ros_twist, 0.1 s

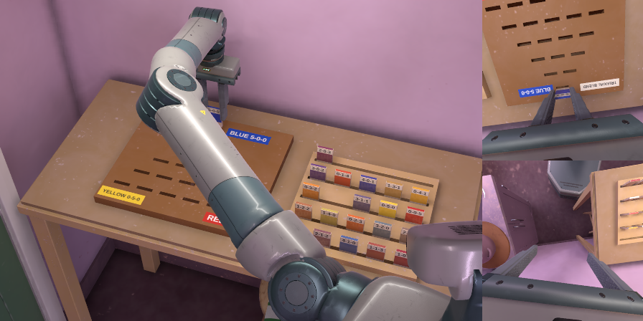R 681 -21 241, 0 0 -100, 0 100 0, 128. L 513 786 93, 0 0 -100, -29 96 0, 37. Base. Camera -500 -86 1316, 54 43 -72, 59 -81 -3

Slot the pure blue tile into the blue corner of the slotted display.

right_twist: {linear: {x: 0.000, y: 0.000, z: 0.000}, angular: {x: 0.00, y: 0.00, z: 0.00}}
right_gripper: {position: 0.128}
left_twist: {linear: {x: -0.003, y: -0.004, z: -0.010}, angular: {x: 0.00, y: 0.00, z: 0.00}}
left_gripper: {position: 0.028}
cmd_vel: {linear: {x: 0.000, y: 0.000}, angular: {z: 0.00}}
